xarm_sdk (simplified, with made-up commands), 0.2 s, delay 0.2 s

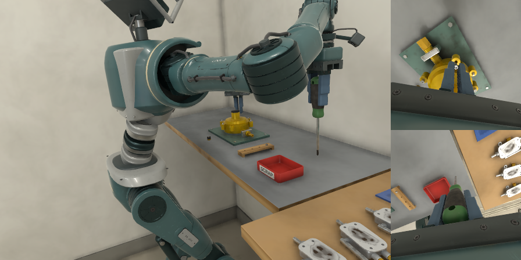R 319 -418 229, -2 -1 -100, -32 -95 2, 32. L 465 120 92, 0 -1 -100, 63 -78 1, 8. Base. Camera -234 -866 380, 41 87 -29, 88 -45 -11
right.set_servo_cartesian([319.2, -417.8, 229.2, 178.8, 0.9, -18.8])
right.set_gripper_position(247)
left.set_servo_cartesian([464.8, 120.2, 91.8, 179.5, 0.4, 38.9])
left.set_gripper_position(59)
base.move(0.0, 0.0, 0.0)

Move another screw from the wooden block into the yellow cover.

right.set_servo_cartesian([319.3, -417.7, 229.6, 178.8, 0.9, -18.7])
right.set_gripper_position(0)
left.set_servo_cartesian([464.3, 119.3, 78.8, 179.5, 0.4, 38.9])
left.set_gripper_position(3)
